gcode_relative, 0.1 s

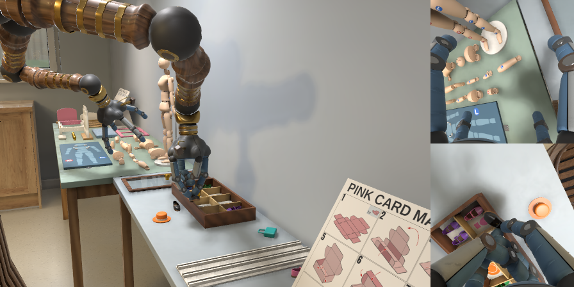R 576 -140 92, 0 -13 -99, -26 96 -12, 0, tips 0 35 114, 10 0 178, 0 -8 139, -10 0 179. L 447 467 180, 52 35 -78, 45 -89 -10, 195, tips 0 110 179, 110 0 179, 0 -110 179, -110 0 179. Base. Camera 278 -1301 500, 30 93 -21, 95 -31 0

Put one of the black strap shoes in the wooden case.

T1 G91 G1 X6.0 Y3.6 Z0.4 A0.5 B-2.6 C-8.5 S0.0
